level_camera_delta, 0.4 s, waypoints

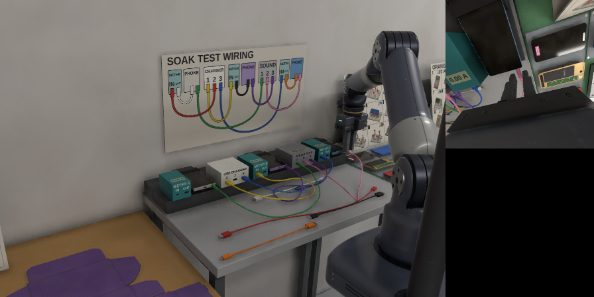R 449 514 1388, 0 100 0, 85 0 53, 15. Base. Camera 591, 0 35 94, 100 -1 0

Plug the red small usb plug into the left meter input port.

R506468451500542500525 B500500500
